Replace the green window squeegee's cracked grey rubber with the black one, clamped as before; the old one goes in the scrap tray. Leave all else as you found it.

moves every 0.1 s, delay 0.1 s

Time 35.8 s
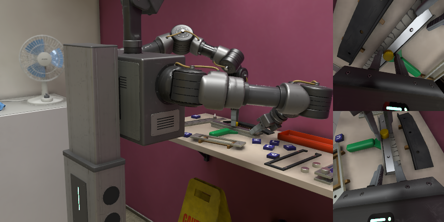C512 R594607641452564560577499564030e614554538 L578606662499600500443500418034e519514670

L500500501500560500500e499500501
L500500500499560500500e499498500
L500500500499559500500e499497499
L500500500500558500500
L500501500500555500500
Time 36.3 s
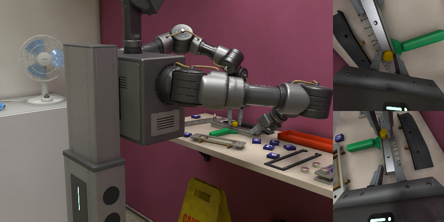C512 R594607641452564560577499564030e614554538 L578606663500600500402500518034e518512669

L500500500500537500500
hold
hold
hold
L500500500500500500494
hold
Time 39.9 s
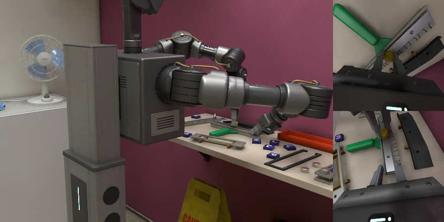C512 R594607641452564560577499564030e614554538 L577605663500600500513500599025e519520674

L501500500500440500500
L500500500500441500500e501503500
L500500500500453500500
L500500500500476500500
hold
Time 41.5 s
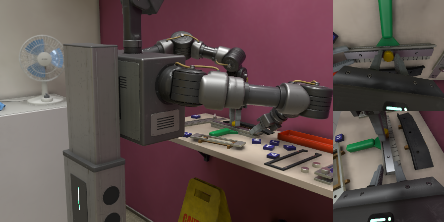C512 R594607641452564560577499564030e614554538 L578606662500600500480500598033e519519673

L500500500500559500500
L500500500499560500500
L500500500499559500500
L500500500500559500500e500496498
L500500500500559500500e500500500
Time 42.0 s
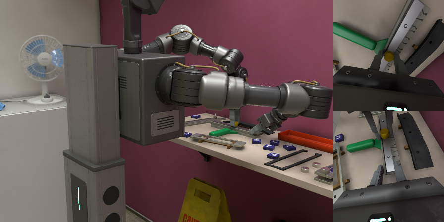C512 R594607641452564560577499564030e614554538 L578605662500600500574500567033e518513671

L500500500500559500500e500502501
L500500501500560500500e500501500
L500500500500559500500e500501500
L500500500500559500500e500499499
L500500500500559500500e500499499
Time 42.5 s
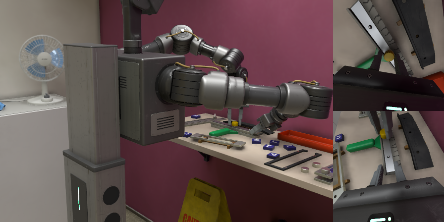C512 R594607641452564560577499564030e614554538 L578606662500600500592500460033e518514671

L500500500500560500500e500499499
L500500500499559500500e500501500
L500500500499559500500e500500500
L500500501500559500500e500500500
L500500501500559499500e500499500
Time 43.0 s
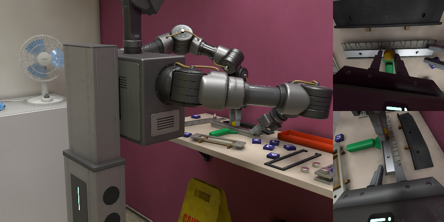C512 R594607641452564560577499564030e614554538 L578605663499600500522500402033e518514670

L500500500500559500500e500501500
L500500500500559500500e500501500
L500500500500559500500e500500500
L500500500499560500500e500500500
L501500501499559500500e500499500
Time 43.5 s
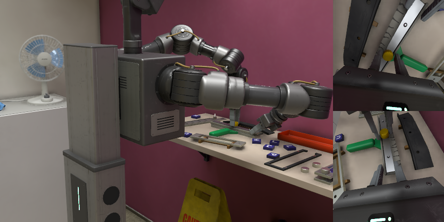C512 R594607641452564560577499564030e614554538 L577605662499600500420499440033e518514670

L500500500500559500500e500499499
L500500500500559500500e500499499
L500500500500559500500
L500500500500555500500
L500500500500537500500
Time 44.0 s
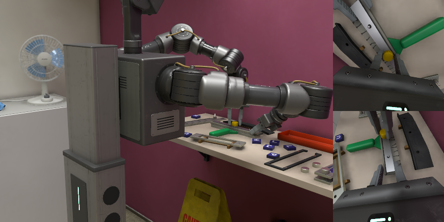C512 R594607641452564560577499564030e614554538 L578606663500600501404500527033e518511669

hold
hold
hold
hold
L500500500500500500494
hold
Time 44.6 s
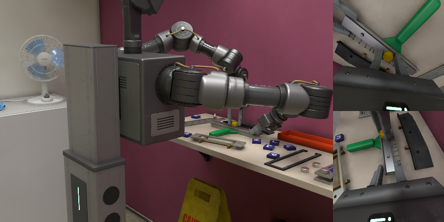C512 R594607641452564560577499564030e614554538 L578605662500600500408500539028e518510668

hold
L500500500500500500494
hold
hold
L500500500500496500500
L500500500500477500494
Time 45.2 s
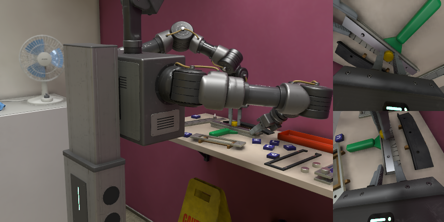C512 R594607641452564560577499564030e614554538 L578605662500600501407500538025e518510668

L500500500500456500500
L500500501500443500500
L500500501500441500500
L500500501500441500500
L500500500500440500500
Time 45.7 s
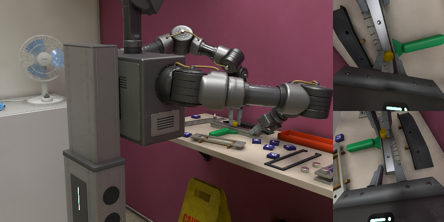C512 R594607641452564560577499564030e614554538 L578605662499600500413500450025e519516672

L500500500500440500500
L499500500500441500500e502509503
L500500500500441500500e500503502
L500500500500441500500e500499500
L500500500500440500500e500499500
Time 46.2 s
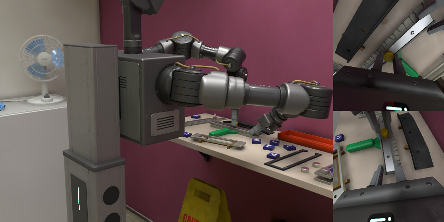C512 R594607641452564560577499564030e614554538 L578605663500600500499500400025e519520674

L500500500500441501500e500500499
L500500500500440501500e499499500
L500500499500441500500e500499500
L500500499500441500500e500500501
L500500499500441501500e501502499
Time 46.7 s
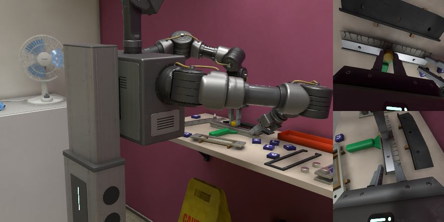C512 R594607641452564560577499564030e614554538 L578605663500600499586500449025e519520674

L500500500500441501500e500501500
L501500500500441500500e500499500
L501500500500442500500e501500499
L501500500500440500500e501501499
L500500500500441500500e500500500
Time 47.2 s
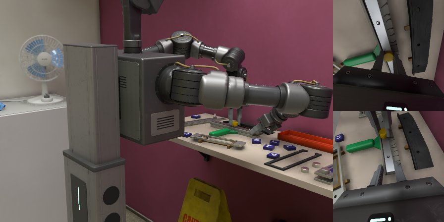C512 R594607641452564560577499564030e614554538 L578605663500600500592500539025e519520674

L500500500500441500500e500499500
L501500500500440500500e501499498
L501500500500441500500e501500498
L501500500500441500500e501502499
L500500500500440500500e500500500
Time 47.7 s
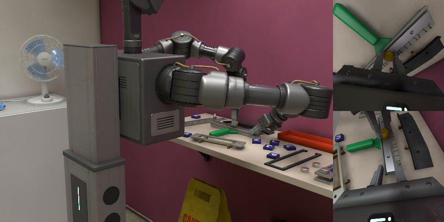C512 R594607641452564560577499564030e614554538 L578605663500600500513500599025e519520674

L500500500500441500500
L500500500500445500500e502508501
L500500500500463500500
hold
hold
